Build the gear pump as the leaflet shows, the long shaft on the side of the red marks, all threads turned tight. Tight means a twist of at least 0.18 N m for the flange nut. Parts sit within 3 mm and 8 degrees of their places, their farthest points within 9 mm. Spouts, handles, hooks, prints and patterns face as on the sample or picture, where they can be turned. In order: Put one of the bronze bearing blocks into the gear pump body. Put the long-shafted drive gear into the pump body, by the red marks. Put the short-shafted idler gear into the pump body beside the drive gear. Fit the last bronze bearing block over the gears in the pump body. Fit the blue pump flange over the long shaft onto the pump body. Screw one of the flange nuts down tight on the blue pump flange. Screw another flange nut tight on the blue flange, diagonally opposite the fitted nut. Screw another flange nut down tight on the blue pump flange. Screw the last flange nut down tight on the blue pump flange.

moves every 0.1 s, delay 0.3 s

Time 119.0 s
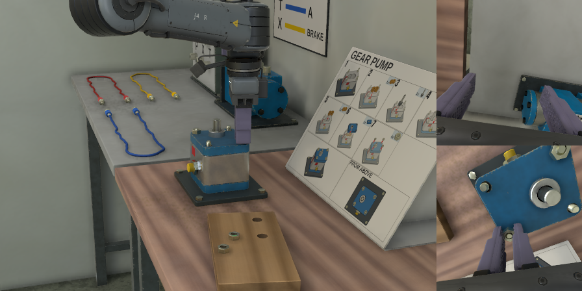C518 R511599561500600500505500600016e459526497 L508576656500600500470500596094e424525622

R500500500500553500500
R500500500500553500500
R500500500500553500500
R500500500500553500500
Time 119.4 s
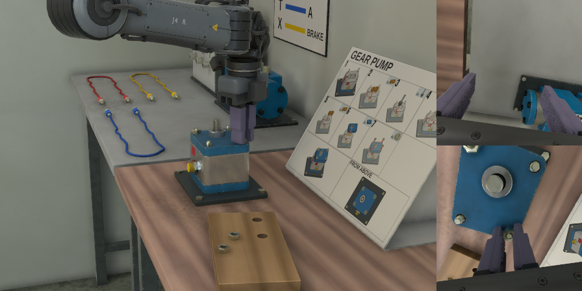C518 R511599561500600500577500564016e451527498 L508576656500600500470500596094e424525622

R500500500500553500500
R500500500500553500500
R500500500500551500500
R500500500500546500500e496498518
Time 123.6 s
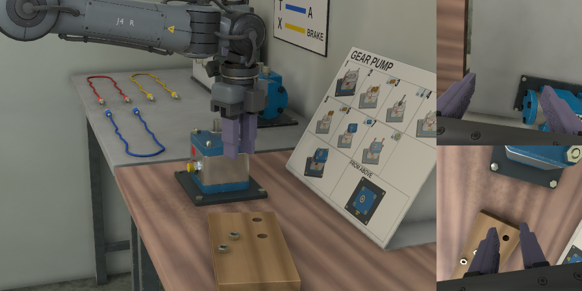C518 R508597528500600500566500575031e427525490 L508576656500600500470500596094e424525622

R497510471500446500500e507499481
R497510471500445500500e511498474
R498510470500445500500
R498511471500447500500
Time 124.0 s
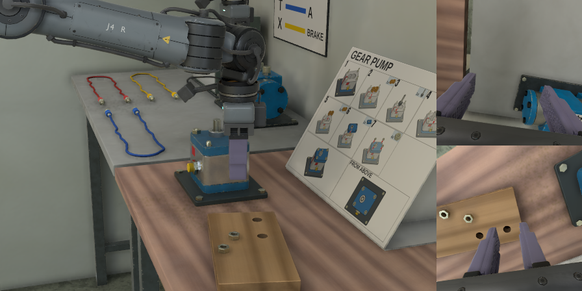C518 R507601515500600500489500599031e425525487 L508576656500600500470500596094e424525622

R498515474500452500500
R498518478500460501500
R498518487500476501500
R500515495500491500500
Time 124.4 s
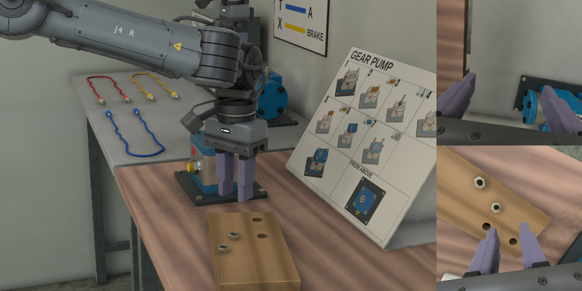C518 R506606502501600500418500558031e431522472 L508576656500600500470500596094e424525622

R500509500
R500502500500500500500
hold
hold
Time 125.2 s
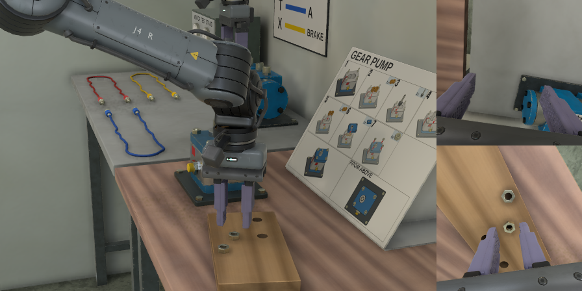C518 R505614495500600500402500521031e439518460 L508576656500600500470500596094e424525622

R500510501
R500507500
hold
R500501500
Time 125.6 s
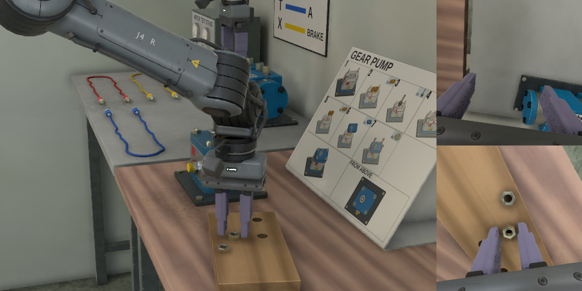C518 R505619495500600500402500521027e441518460 L508576656500600500470500596094e424525622

hold
R500500500500499500473
hold
hold
hold
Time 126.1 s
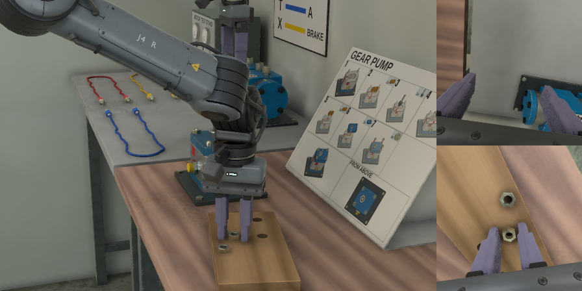C518 R505620495500600500402500521027e442519460 L508576656500600500470500596094e424525622

hold
hold
hold
hold
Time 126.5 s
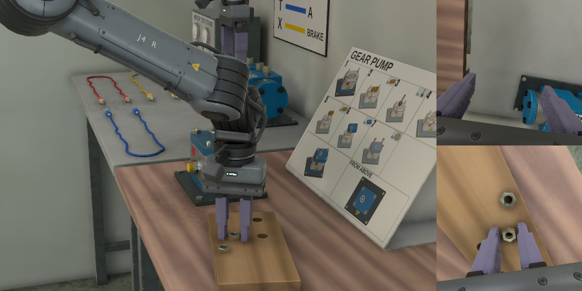C518 R505620495500600500402500520020e442518460 L508576656500600500470500596094e424525622

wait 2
R500494500
R500487501500498500500
R499478506500487500500
R498472512500475500500
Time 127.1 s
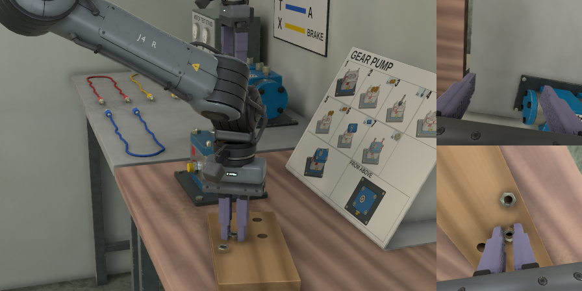C518 R505620495500600500402500520016e442518460 L508576656500600500470500596094e424525622

R497475517500462500500
R496482522500453500500e520495491
R496487524500449500500e524495494
R495491524500448501500e527495495
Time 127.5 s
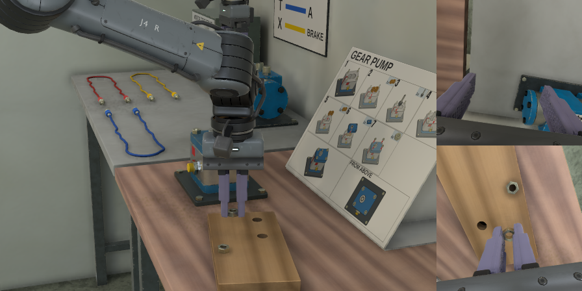C518 R504610499500600500400500493016e442517457 L508576656500600500470500596094e424525622

R496492523500449501500e528495498
R496492524500449500500e527495501
R495492525501449500500e526496503
R495493524500448501500e525497506
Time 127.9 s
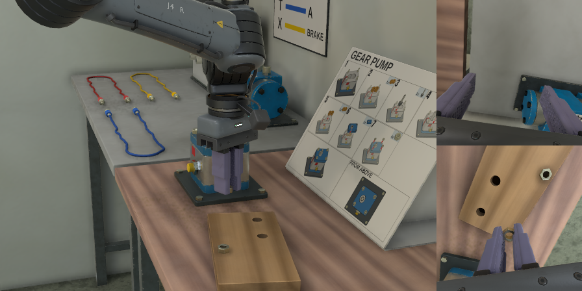C518 R503604509500600499435500424016e452515454 L508576656500600500470500596094e424525622

R496492524500448501500e525498509
R496492524500448500500e524498510
R496492523500449500500
R495492524500449500500
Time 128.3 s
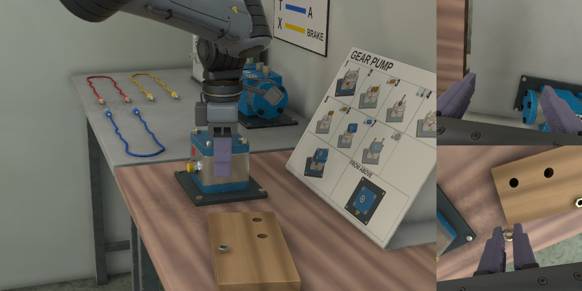C518 R500601520500600500510500400016e463513455 L508576656500600500470500596094e424525622

R496492525500448501500
R495492524500448501500
R496492524500448500500e519498518
R496492524500448500500e517499519
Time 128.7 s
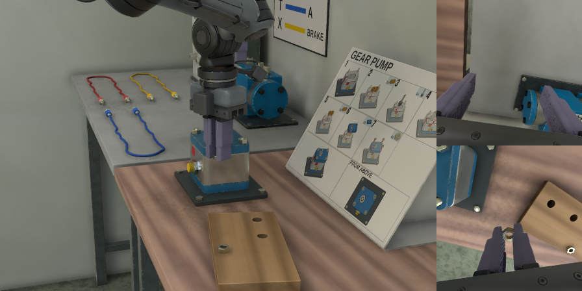C518 R498597531501600500578499437016e474512460 L508576656500600500470500596094e424525622

R495492525500449501500e525493521
R495492525500449501500e540482523
R496492524500448500500e549471527
R496495522500449500500e547468531
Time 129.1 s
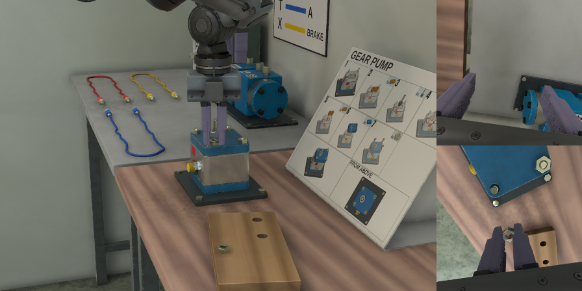C518 R496594542500600500599500513016e483511468 L508576656500600500470500596094e424525622

R496502519500456501500e531477529
R496509515500465501500e520485526
R497513509500479500500e512490519
R500512503500491500500e505496510
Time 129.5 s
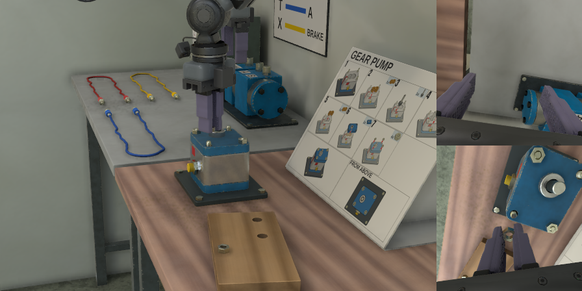C518 R495591552501600500561500579016e503500480 L508576656500600500470500596094e424525622

R500508500e501499503
hold
hold
hold
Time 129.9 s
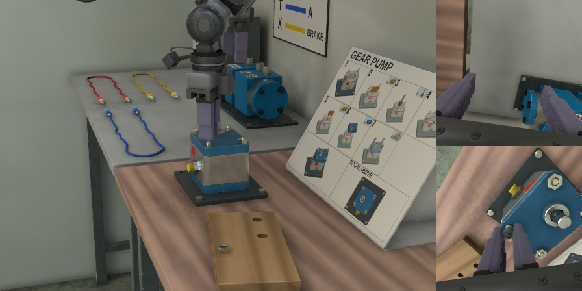C518 R494596555500600500537500593016e508495489 L508576656500600500470500596094e424525622

R500502500
R500504500e503497504
R500504500e504495505
R500503501e503496504
R499503500e502498503
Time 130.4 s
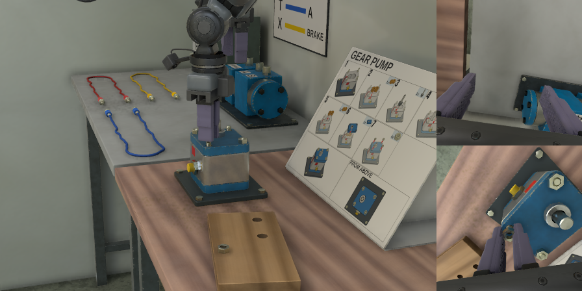C518 R494597555500600500538500593016e508496489 L508576656500600500470500596094e424525622

hold
R500501500
hold
R500501500500504500500
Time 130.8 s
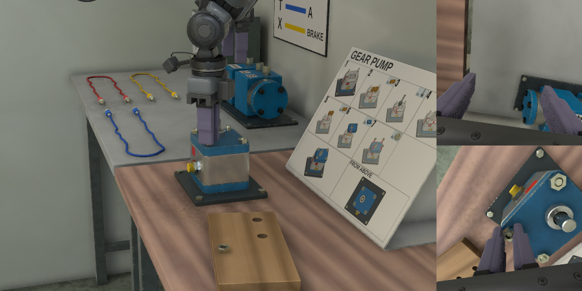C518 R494598555500600500538500593016e510494491 L508576656500600500470500596094e424525622

R500501500500523500500
R500501500500544500500
R500501500500553500500
R500501501500555500500
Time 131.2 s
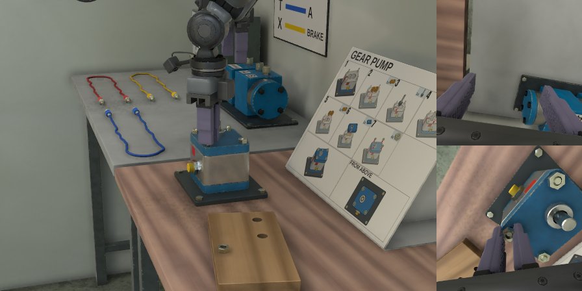C518 R494598555500600500544500590016e510494491 L508576656500600500470500596094e424525622

R500501501500555500500
R500501501500555500500
R500501500500555500500
R500501500500555500500e480517493
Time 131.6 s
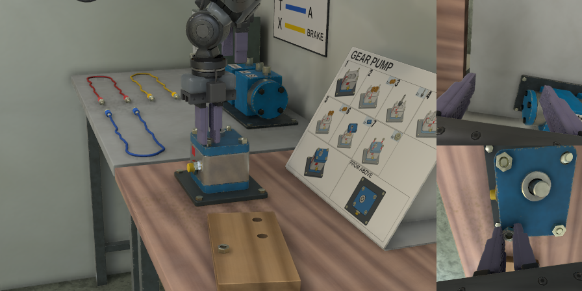C518 R494598555500600500595500531016e505499487 L508576656500600500470500596094e424525622

R500501501500555500500
R500501501500555500500
R500501501500555500500
R500501501500555500500
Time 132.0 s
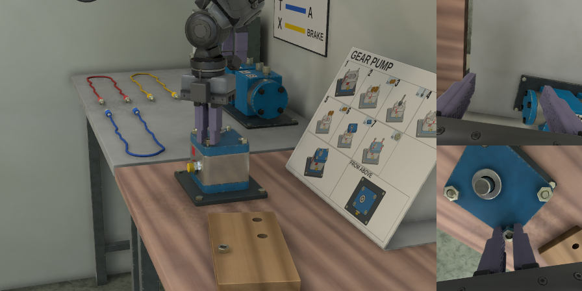C518 R494598555500600500587500450016e497506484 L508576656500600500470500596094e424525622

R500501500500555500500
R500501500500555500500
R500501500500556500500e474514500
R500501501500555500500
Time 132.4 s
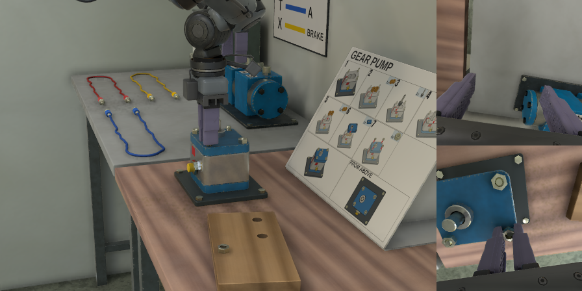C518 R494598555500600500521500402016e489512483 L508576656500600500470500596094e425525622

R500501501500555500500
R500501501500555500500
R500501500500555500500
R500501500500555500500e465512506
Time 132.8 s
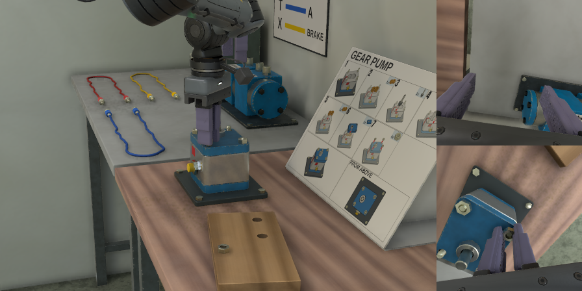C518 R494598555500600500441500419016e479518483 L508576656500600500470500596094e424525622

R500501501500555500500
R500501501500555500500
R500501501500555500500
R500501500500555500500
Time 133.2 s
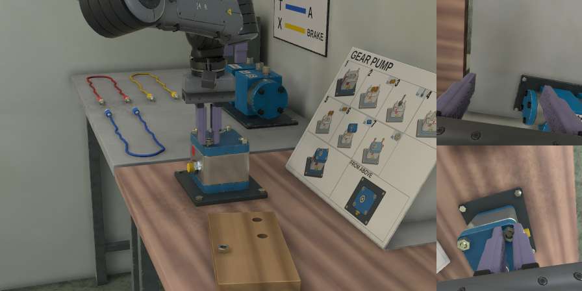C518 R494598555500600500401500490016e465523485 L508576656500600500470500596094e424525622

R500501500500555500500
R500501500500555500500
R500501500500555500500
R500501500500554500500
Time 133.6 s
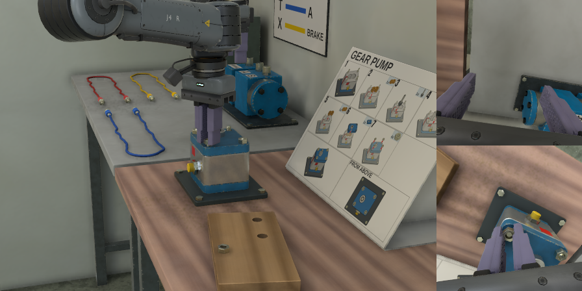C518 R494598555500600500426500567016e450526487 L508576656500600500470500596094e424525622

R500501500500555500500
R500501500500555500500
R500501500500555500500
R500501500500555500500
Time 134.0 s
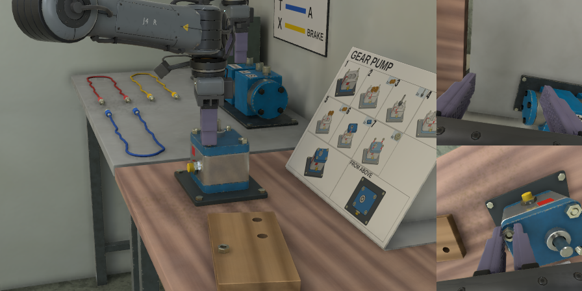C518 R494598555500600500500500600016e441526488 L508576656500600500470500596094e424525622

R500501500500555500500
R500501500500555500500
R500501500500555500500
R500501500500554500500
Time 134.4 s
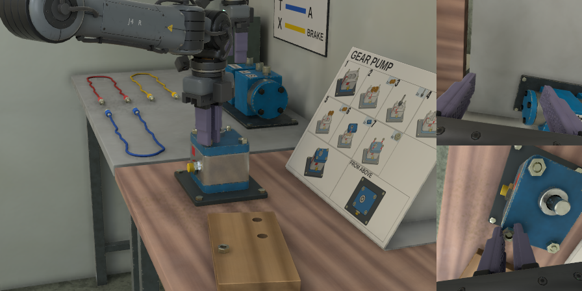C518 R494599555500600500574500567016e436526488 L508576656500600500470500596094e424525622

R500501500500554500500e498501505
R500501500500555500500
R500501501500555500500
R500501501500551500510
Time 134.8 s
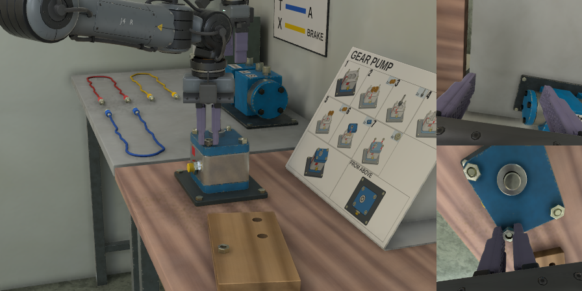C518 R494599555500600500599500490016e434526491 L508576656500600500470500596094e424525622

R500501500500532500509e498500514
hold
hold
R500500500500500500500
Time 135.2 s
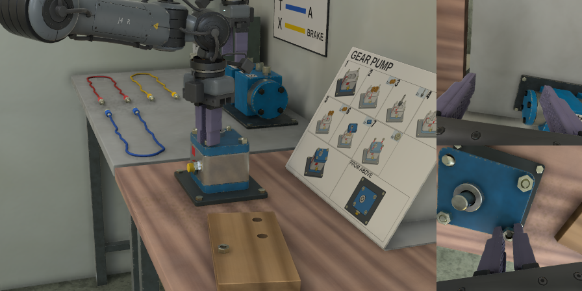C518 R494599555500600500564500423016e433527495 L508576656500600500470500596094e424525622

hold
hold
hold
hold
hold
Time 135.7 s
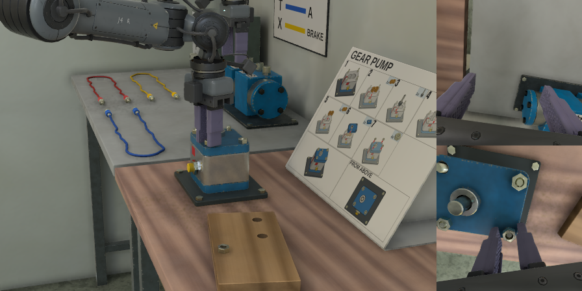C518 R494599555500600500561500421025e433527497 L508576656500600500470500596094e424525622

R500500500500477500500
R500500500500453500500
R500500499500446500500
R500500500500446500500
R500500500500446500500
R500500500500446500500
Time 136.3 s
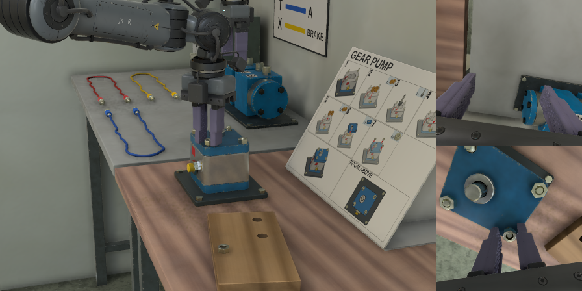C518 R494599555500600500590500456025e433527494 L508576656500600500470500596094e424525622

R500500500500446501500
R500500500500446501500
R500500500501446500500
R500500500501446500500
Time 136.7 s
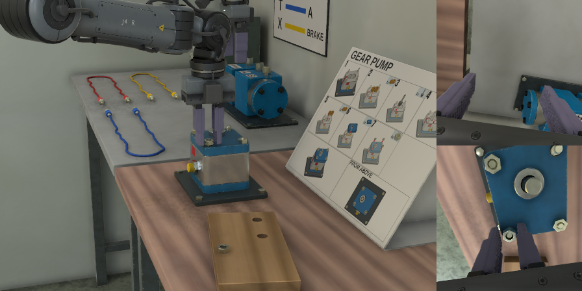C518 R494599556500600500593500538025e435527490 L508576656500600500470500596094e424525622

R500500500500446500500
R500499500500446500500e512500499
R500500500500446501500
R501500500500447501500
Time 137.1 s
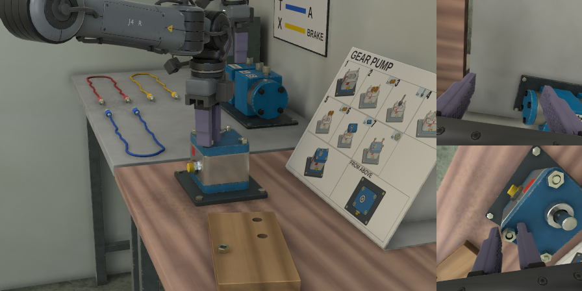C518 R494599556500600500534500594025e436527488 L508576656500600500470500596094e424525622

R500500501500446500500
R500500500500446500500
R500500500500446500500
R500500500500446500500
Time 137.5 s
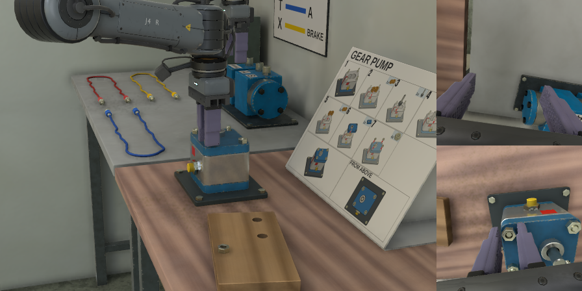C518 R494599556500600500453500588025e442527488 L508576656500600500470500596094e424525622

R500500500499446500500e530497499
R500500500500447501500
R500500500500447501500
R500500500500446500500
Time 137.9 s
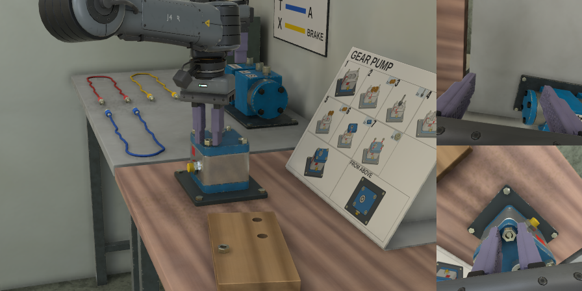C518 R494599556501600500403501524025e451526486 L508576656500600500470500596094e424525622

R500500500500446500500
R500500500500446500500
R500500500500446501500
R500500500499446500500
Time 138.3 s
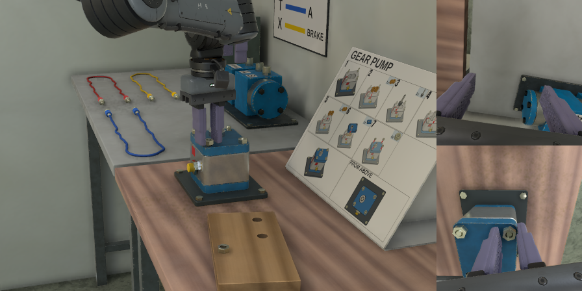C518 R494598556501600500417501444025e466523484 L508576656500600500470500596094e424525622

R500500500500446500500
R499500501500446501500
R500500500500446500500
R500500501500446500500e518488501
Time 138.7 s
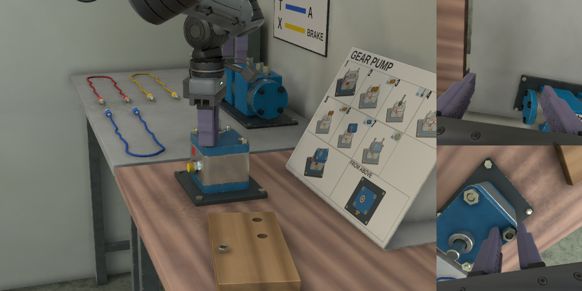C518 R494599556501600500486500401025e480517482 L508576656500600500470500596094e424525622

R500500500500446500500
R501500500500446500500
R501500500500446501500
R500500500500446501500
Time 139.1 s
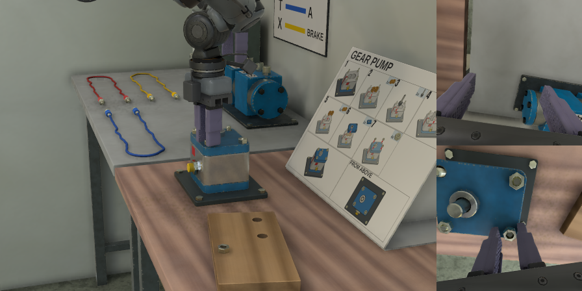C518 R494599556500600500564500423025e490511483 L508576656500600500470500596094e424525622

R500499500500446500500
R500499500500446500500
R500500501500446500500e513488506
R500500500500446500500
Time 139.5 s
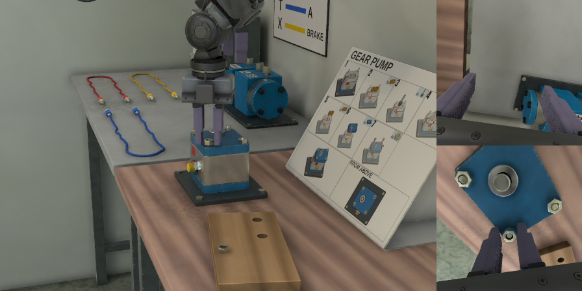C518 R494599555500600500600500496025e498505485 L508576656500600500470500596094e424525622

R499500500500446501500
R500500500500449501500
R500500500500469500500e511488508
R500500500500490500500
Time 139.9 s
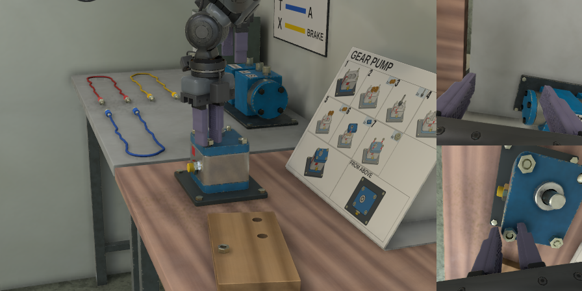C518 R494599555500600500570500572025e505499488 L508576656500600500470500596094e424525622

hold
R500500500500500500475
hold
hold
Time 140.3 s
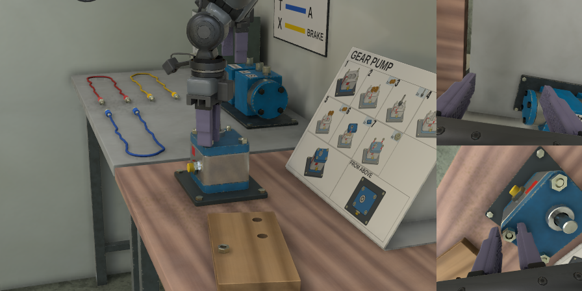C518 R494599555500600500538500593025e509494491 L508576656500600500470500596094e424525622

hold
hold
hold
hold
hold
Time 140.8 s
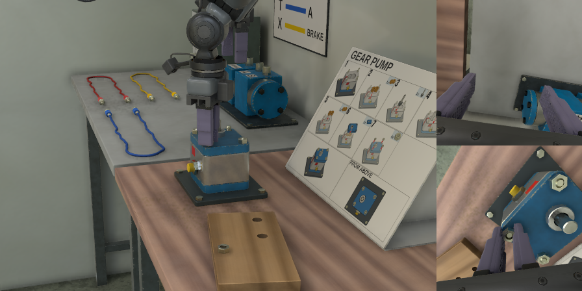C518 R494599555500600500538500593016e509494491 L508576656500600500470500596094e424525622

R500500500500523500500
R500500500500547500500
R500500500500554500500
R500500500500554500500
R500500500500554500500
R500500500500554500500
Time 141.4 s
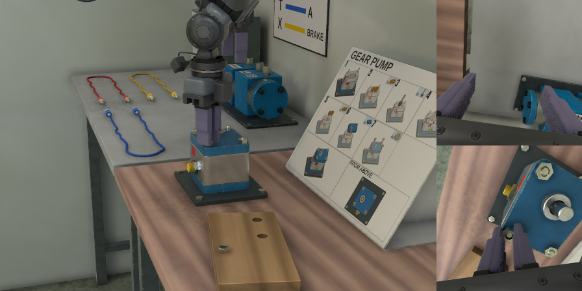C518 R494599556500600500567500574016e507497489 L508576656500600500470500596094e424525622

R500500500500555500500
R500500500500555500500
R500500500500554500500e480515494
R500500500500554500500
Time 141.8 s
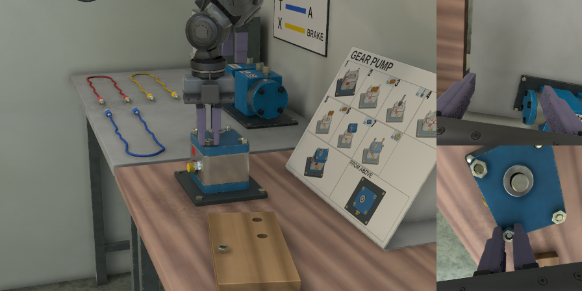C518 R494599556500600500600500500016e501503486 L508576656500600500470500596094e424525622

R500500500500554500500
R499500500500554500500
R499500500500554500500
R499500500500554500500
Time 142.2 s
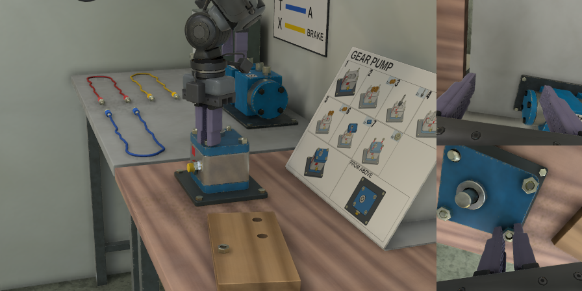C518 R494599556500600500566500425016e492510483 L508576656500600500470500596094e424525622

R499500500500554500500
R499500501500555500500e473514502
R499500501500555500500
R499500501500554500500
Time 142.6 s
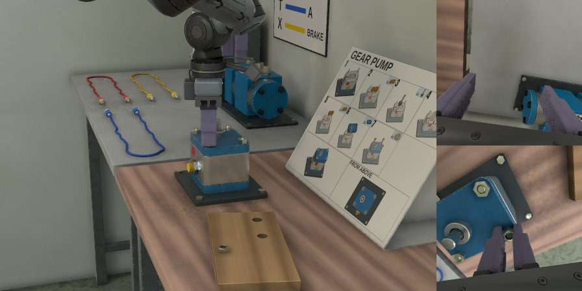C518 R494599555500600500489500401016e483515482 L508576656500600500470500596094e424525622

R500500501500554500500
R500500501500554500500
R500500501500554500500
R500500501500554500500
